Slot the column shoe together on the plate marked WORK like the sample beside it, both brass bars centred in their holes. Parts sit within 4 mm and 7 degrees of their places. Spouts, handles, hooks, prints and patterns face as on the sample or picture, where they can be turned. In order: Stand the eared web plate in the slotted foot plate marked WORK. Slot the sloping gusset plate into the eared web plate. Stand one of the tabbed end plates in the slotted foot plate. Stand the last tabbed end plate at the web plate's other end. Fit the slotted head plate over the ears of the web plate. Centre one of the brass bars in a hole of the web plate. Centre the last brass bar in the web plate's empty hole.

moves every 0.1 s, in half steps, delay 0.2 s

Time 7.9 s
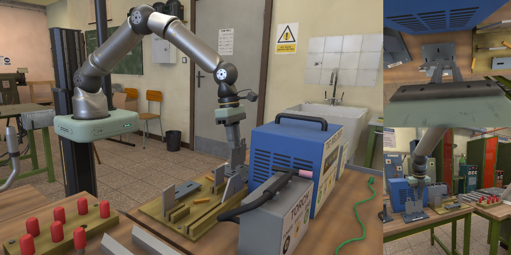C514 R537565444516598487436500423022e459462489

hold
R501500502
R501504502499500498500
R501508502
R499508503
R498510501
R500510500
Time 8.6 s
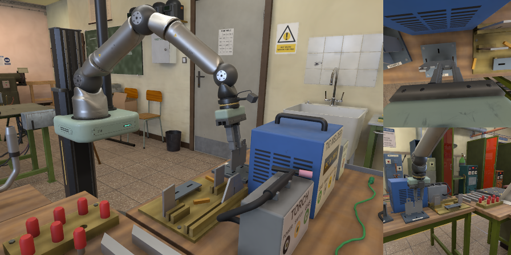C514 R537567444516598486436500423022e460463490

R500510500
R500508500
R500504500
hold
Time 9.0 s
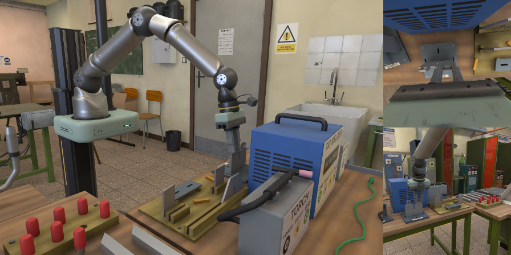C514 R537569444516598486436500423022e460464489

R500502500
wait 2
R500504500500500500511
R500500500
R500482500
R499462498
